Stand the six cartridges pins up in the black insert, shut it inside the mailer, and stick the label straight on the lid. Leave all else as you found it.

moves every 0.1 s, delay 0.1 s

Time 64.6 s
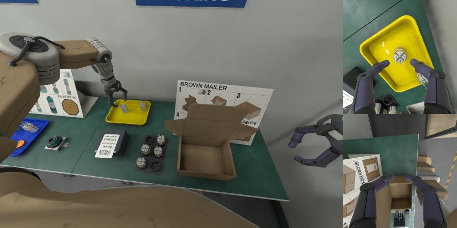C553 R596588278500600500479500402024t500479646i500520647e629501237 L425626367500600501553499585047t500532646i500469646e417536315 E512552

L499507498499500500500
L498516499
L499522499
L499522498t500494500i500505501
L500517498t500496500i500502500
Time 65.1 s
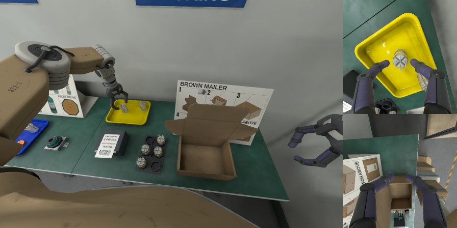C553 R596588279499600500479500402024t500479646i500520647e629501237 L425634367500600499553500585047t500532646i500469646e420541316 E512552

L499512498t500494499i500508499
Lt500495500i500505500
L500499498t500495500
L501485498t500500501i500500501
L501471497500501501500t500494498i500511497
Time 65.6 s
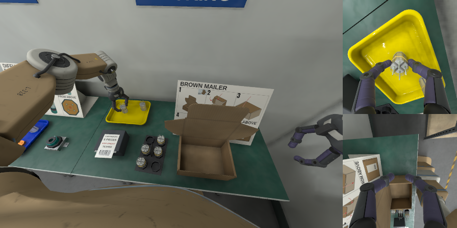C553 R596588278499600500479500402024t500479646i500520647e629501237 L425638367500600500553500585035t500525646i500474647e421545316 E512552

L503458492t500488496i500521493
L508453484500502500500t500483494i500526490
L516458473500503499500t500484494
L522470464499504500500t500482493i500525490
L527483457499505500500
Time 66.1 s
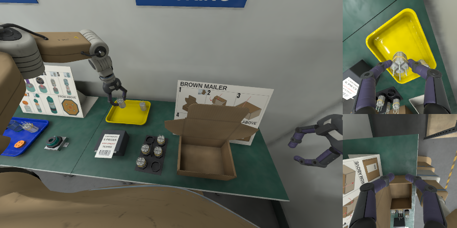C553 R596588278499600500479500402024t500479646i500520647e629501237 L430618360500600501556499583031t500524646i500476646e411531313 E512552

L530492453499506500500t500482494e487490493
L531497452499506500500i500526490e496489496
L531499452498506500500e502491499
L531500452498506499500e505495501
L531500453499506499500
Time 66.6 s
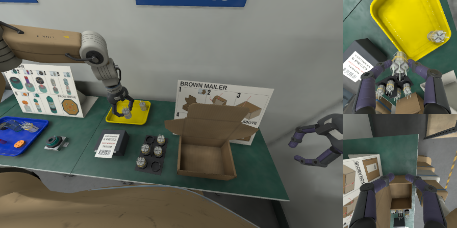C553 R596587279499600500479500402024t500479646i500520647e629501238 L445615337499600501565500576031t500524646i500476646e404524309 E512552

L531499452499506500500
L531499451498506500500
L531500451498506499500
L531500453499506499500e531495508
L532499452499506500500e542487507
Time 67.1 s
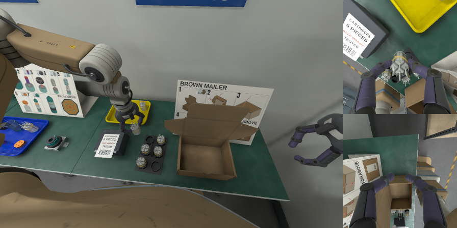C553 R596587279500600500479500402024t500479646i500520647e629501238 L463615311500600501573499568031t500524646i500476646e415522313 E512552

L530499453499506500500e546490505
L530501452499506500500
L529503454499506500500
L526510458499505500500
L522518465499504499500
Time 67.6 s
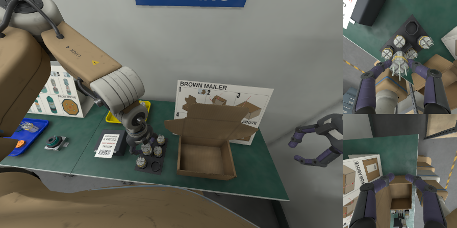C553 R596587279500600500479500402024t500479646i500520647e629501238 L477616290499600501580500561031t500524646i500476646e436520315 E512552

L514526476499503499500
L508529486
L503527493500501499500
L500522496
L499513498
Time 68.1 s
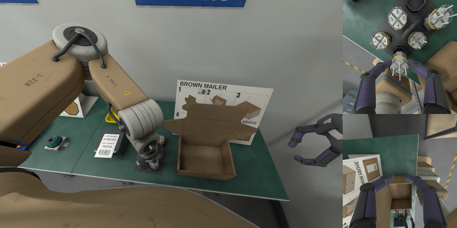C553 R596587279499600500479500402024t500479646i500520647e628501238 L483631281500600500582500558031t500524646i500476646e452534315 E512552

hold
hold
hold
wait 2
L498498501
hold
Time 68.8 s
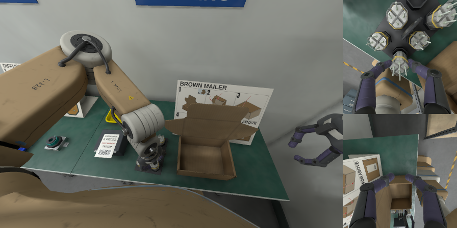C553 R596587279499600500479500402024t500479646i500520647e628501238 L483632281500600500582500558031t500524646i500476646e452536315 E512552

hold
hold
L499500499500501500500
L498503500499503500500
L498505501498503499500
L498505501498502499500
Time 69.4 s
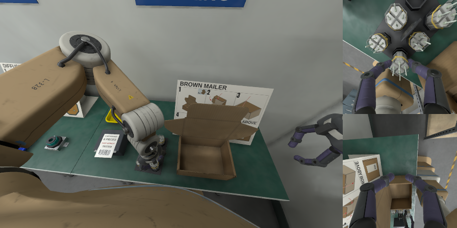C553 R596587279499600500479500402024t500479646i500520647e628501238 L482633282500600498583501555031t500524646i500476646e450537315 E512552

L498504500
L499502499500497500500
L499501499500493500500
L499502499500496500500
L499504499500501500500
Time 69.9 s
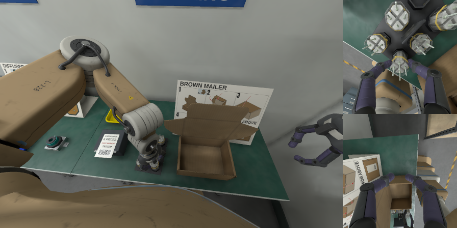C553 R596587279499600500479500402024t500479646i500520647e628501238 L482635282500600497581501559031t500524646i500476646e449539315 E512552

L499505499
L499505499
L499504499e501501500
L499503499
L499501499
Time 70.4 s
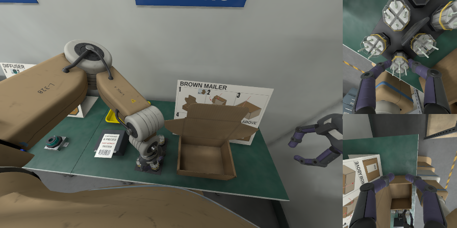C553 R596587279499600500479500402024t500479646i500520647e628501238 L482638282500600497582501558031t500524646i500476646e450540315 E512552

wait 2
Lt500490497i500515496
Lt500499500i500502500
L499499499t500502500i500498500
Lt500504500i500496500
L499499499t500507500i500494500
L499496499t500507500i500494500
L498484501501500500500t500504500i500496500
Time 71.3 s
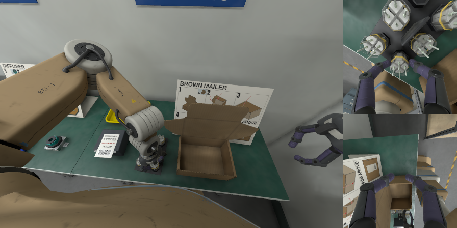C553 R596587279499600500479500402024t500479646i500520647e628501238 L482638282500600497582501558042t500529646i500471646e450540315 E512552

L497472505502500500500
L494467517503500501500
L490469531503499502500
L486480544503497502500
L484492550503497502500
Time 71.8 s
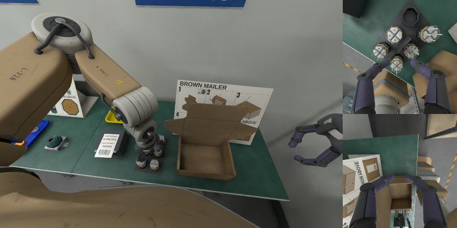C553 R596587279499600500479500402024t500479646i500520647e628501238 L479624294499600502581500559047t500532646i500468646e441527316 E512552

L483498553503497503500
L483499552503497503500e480495500
L483499553504497502500e484495499
L483499552504497502500
L483499552504497502500
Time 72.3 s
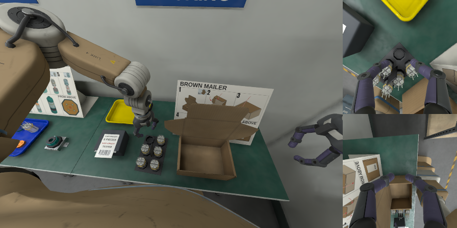C553 R596587279499600500479500402024t500479646i500520647e629501238 L471624319494600506578501563047t500532646i500468646e431525316 E512552

L484498552504497502500
L483499552504497502500
L484499551504497503500
L483499552504497503500
L484499552504498502500
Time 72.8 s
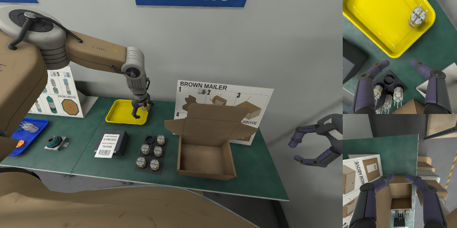C553 R596587279499600500479500402024t500479646i500520647e629501237 L463624346489599510574501567047t500532646i500468646e430526316 E512552

L484499551504498502500
L485500550504497502500e525523502
L489503538503498502500e527525501
L493506521502499501500e520522499
L497504510e513513500
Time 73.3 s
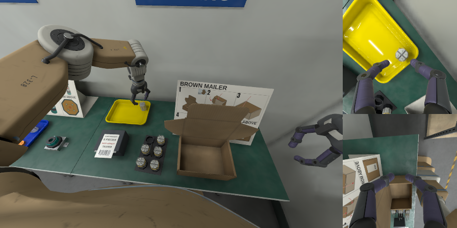C553 R596587278499600500479500402024t500479646i500520647e629501237 L455625370486598513571501570047t500532646i500468646e441535316 E512552

hold
L499500499
hold
hold
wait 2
L499498497
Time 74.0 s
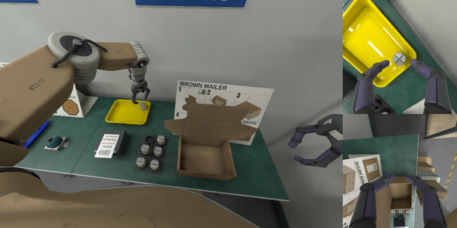C553 R596587278499600500479500402024t500479646i500520647e629501237 L455626372486598515571500570047t500532646i500468646e442537316 E512552

L499498496
hold
hold
hold
L497508499500499501500
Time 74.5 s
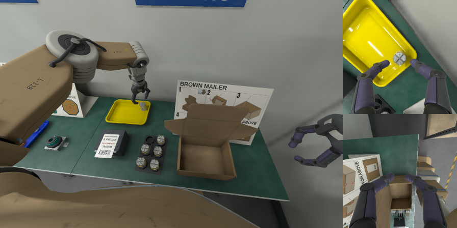C553 R596587278499600500479500402024t500479646i500520647e629501237 L455626371486598515571500570047t500532646i500468646e441536316 E512552

L495517499501498501500
L496523499
L497522499t500494500i500506500
L499518498t500499500i500502500
L499513498t500493499i500511498
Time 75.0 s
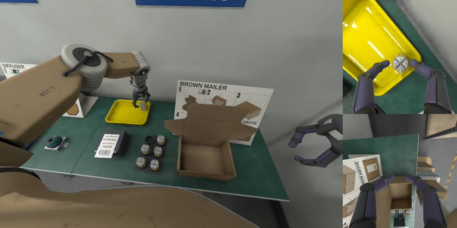C553 R596587278499600500479500402024t500479646i500520647e629501237 L454636372484598515570500572042t500529646i500471646e443543316 E512552

L499506498t500495500i500505500e506513498
L499499498t500496500
L498487496500499500500t500499500i500502500
L500476493500500500500t500493498i500513497
L503469481500501500500t500486495i500522492
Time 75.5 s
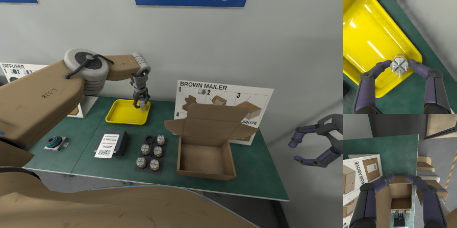C553 R596587278499600500479500402024t500479646i500520647e629501237 L454634371484598515570500572034t500526646i500476646e442543316 E512552

L507469468499503500500t500484494i500524490
L511479458499504500500t500482494i500525490
L513490453499504500500e483483499
L514497450499504500500i500524491e489487499
L514499447499504500500e496491499
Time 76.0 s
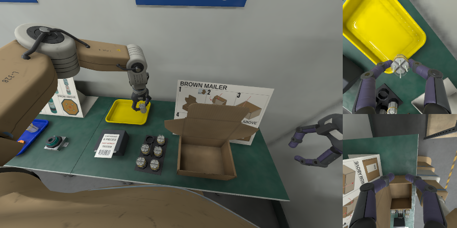C553 R596587278499600500479500402024t500479646i500520647e629501237 L460624353485598516574500568031t500525645i500478646e431532317 E512552

L514499449499504500500e504490499
L514500448499505500500e509490499
L514500449499505500500e514493499
L514501449499504500500e519495499
L512505454498504500500e522496499
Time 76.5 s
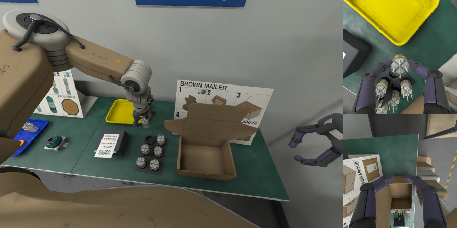C553 R596587279499600500479500402024t500479646i500520647e629501237 L468625328487597518579499561031t500525645i500477646e432527316 E512552

L511510461498503500500e524501499
L506516474499502500500e518511500
L502517488
L500511495
L499503498
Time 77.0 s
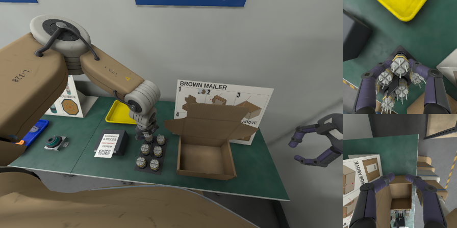C553 R596587279499600500479500402024t500479646i500520647e628501238 L472632314488598518581500558031t500525645i500477646e442530316 E512552

hold
hold
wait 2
L499499501
hold
hold
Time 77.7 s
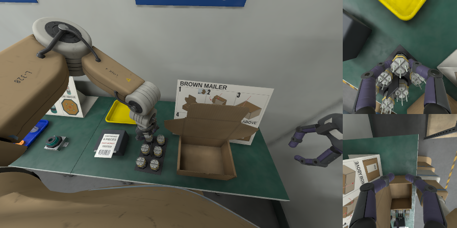C553 R596587279499600500479500402024t500479646i500520647e628501238 L472632315488598517581500558031t500525645i500477646e441530316 E512552

hold
L499500500499502500500
L499502500498504500500
L499504500498504500500
L498504499
L499504499500498499500
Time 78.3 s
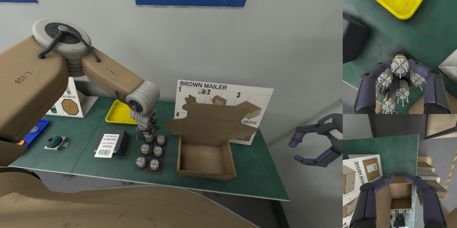C553 R596587279499600500479500402024t500479646i500520647e628501238 L472633315488598516584501554031t500525645i500477646e441532316 E512552

L499502499500494499500
L499502499500494500500
L499503499500499500500
L499504499500502500500
L499504499500502500500
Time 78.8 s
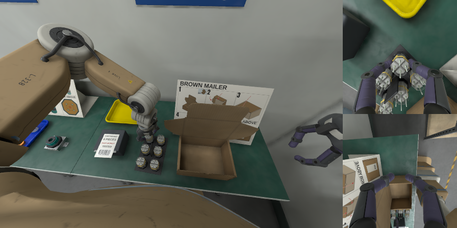C553 R596587279499600500479500402024t500479646i500520647e628501238 L472635315488598515581501559031t500525645i500477646e441533317 E512552

L499504499
L499504499
L499503499
hold
hold
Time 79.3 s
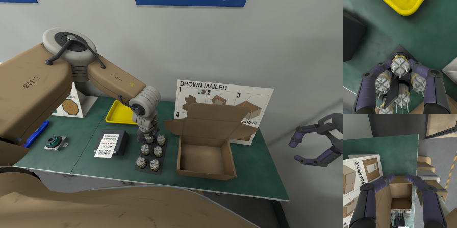C553 R596587279499600500479500402024t500479646i500520647e628501238 L472638315488598515582501557031t500525645i500477646e441535317 E512552

Lt500491498i500513496
L499499499t500499500i500501500
Lt500502500i500498500
L499498499t500504500i500496500
Lt500506500i500494500
L499495499t500506500i500493500
L499485499t500503500i500495500
L499474498501498499500
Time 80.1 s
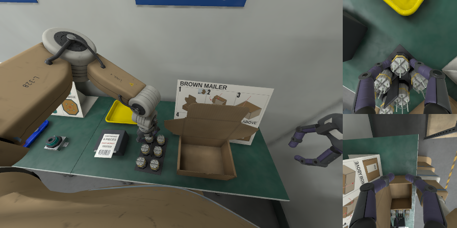C553 R596587279499600500479500402024t500479646i500520647e628501238 L472637315488598515582501557044t500531646i500471646e441535317 E512552

L500464493500492496500
L502460489497485493500t500504500i500495500
L503469484494478490500
L504484480492474488500
L504495479491472487500e471504500
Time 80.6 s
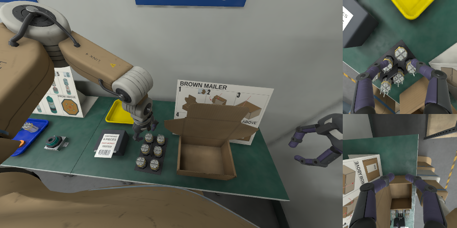C553 R596587279499600500479500402024t500479646i500520647e628501238 L473621311495599511569496572053t500535646i500466646e433524316 E512552

L504498478491471487500
L504499479491473487500
L504500481492476488500
L502503486494483491500
L501506491496489495500
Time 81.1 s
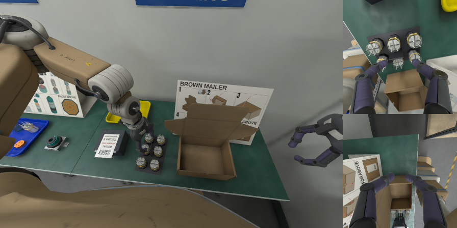C553 R596587279499600500479500402024t500479646i500520647e629501238 L476621300515599498527498596056t500536646i500464646e419529315 E512552

L500505496498495498500
hold
hold
hold
L500511498500500499500
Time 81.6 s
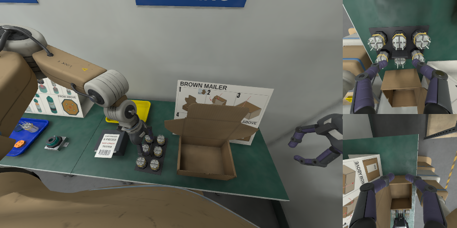C553 R596587279499600500479500402024t500479646i500520647e629501238 L477623298520598497517500599056t500536646i500464646e416532315 E512552

L500522498t500495501i500506501
L499525498t500489501i500512501
L499520499t500488500
L499511499t500496499i500505499
L499502498t500489496i500516495
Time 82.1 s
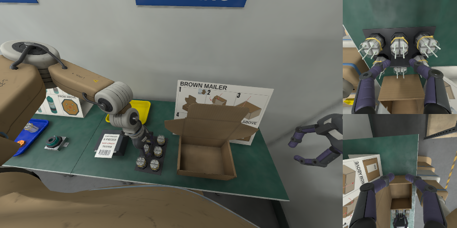C553 R596587279499600500479500402024t500479646i500520647e629501238 L477632298521598496517500599041t500528647i500471647e417540315 E512552

L499489498501499500500t500479492i500531487
L499477499500496500500t500472489i500538482e500481500
L499464499500489500500e500471498
L500456499500481500500t500472489i500539482e500465497
L499453498500476500500e500461495
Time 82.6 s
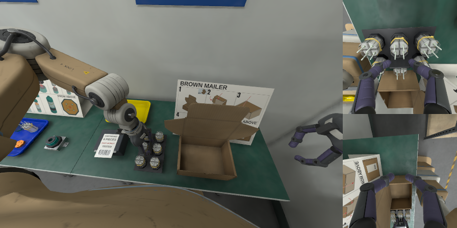C553 R596586278499600500479500402024t500479646i500520647e629501237 L477619297521598500502500600037t500527645i500473646e416529315 E512552

L500453499500476500500e502460493
L500464499500480500500e502469493
L500474499500486500500e502477494
L499486499500493500500
hold
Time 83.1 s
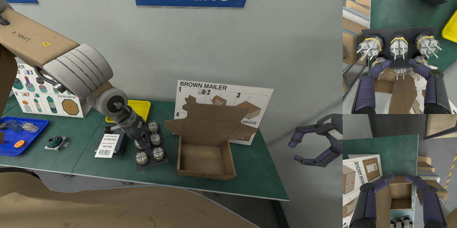C553 R596588279499600500479500402024t500479646i500520647e629501238 L477605298521598507473499596037t500527645i500473646e417517312 E512552

L499498499
hold
hold
hold
hold
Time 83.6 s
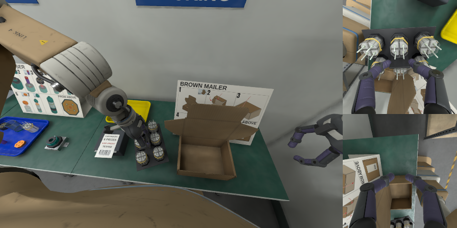C553 R596588279499600500479500402024t500479646i500520647e629501238 L477605298520598507472499596037t500527645i500473646e417516312 E512552

L500499498
hold
hold
L499498499
hold
B498498501
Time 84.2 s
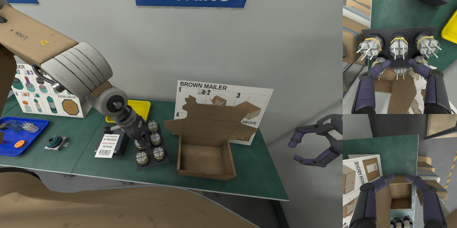C553 R596588279499600500479500402024t500479646i500520647e629501238 L477605298520598507472499596037t500527645i500473646e418516312 E512552

B493492503
B485484506
B477476509
B470469511
B465463514
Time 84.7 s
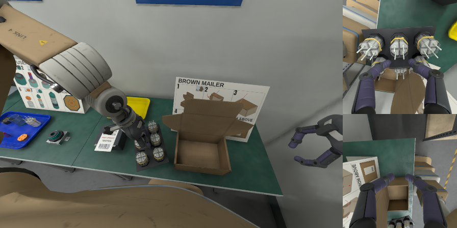C553 R596587278500600500479500402024t500479646i500520647e628501238 L477605297521598506472500596037t500527645i500473646e418515313 E512552

B462459515
B461458515
B461459515
B464462515
B467465513
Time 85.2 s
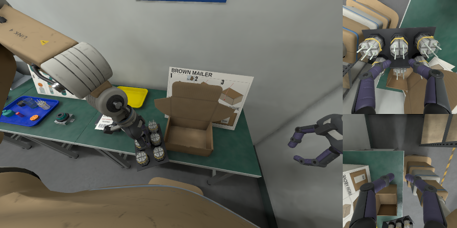C553 R596588279499600500479500402024t500479646i500520647e627501240 L477605298520598507472499596037t500527645i500473646e416516315 E512552

B474473510
B481480507
B490489504
hold
hold
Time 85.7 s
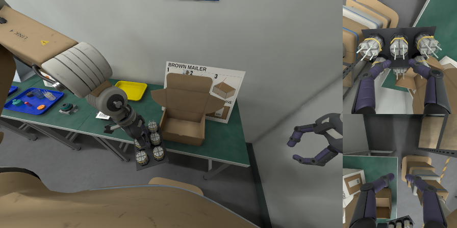C553 R596588280499600500479500402024t500479646i500520647e628501239 L477605298520598507472499596037t500527645i500473646e416516313 E512552

hold
L500498497500500500500
hold
hold
hold
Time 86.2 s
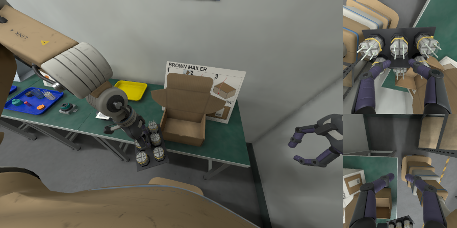C553 R596588279499600500479500402024t500479646i500520647e629501238 L477605298520598506472500596037t500527645i500473646e418516312 E512552

hold
L506499505500494500500
L515499511500488500500
L524499518500482500500
L529499523500477500500
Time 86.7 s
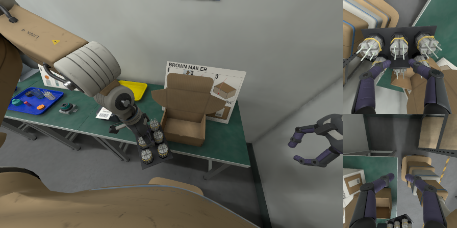C553 R596588279500600500479500402024t500479646i500520647e629501238 L483605302519598509458500591037t500527645i500473646e424516313 E512552

L531499525500475500500
L531500525501475499500
L531500524501475499500
L531500524501475499500
L532499525501474500500
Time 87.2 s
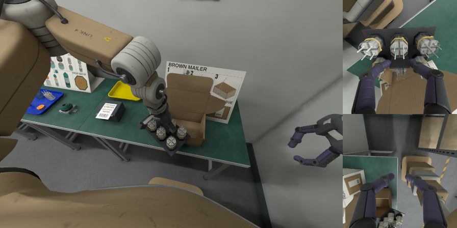C553 R596588279500600500479500402024t500479646i500520647e629501238 L499606315513598516423500563037t500527645i500473646e442518313 E512552

L531499526501474500500e539502493
L530499524500476499500e539498489
L529499524501477499500e539500487
L522499519501482499500e531503489
L515498513501487499500
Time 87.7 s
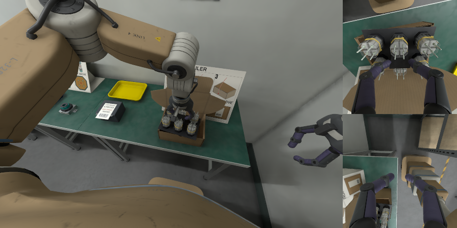C553 R596588279500600500479500402024t500479646i500520647e628501238 L513607327505598519404500529037t500527645i500473646e458518309 E512552

L506498507501493499500
L501498501
hold
hold
L500508502501500500500
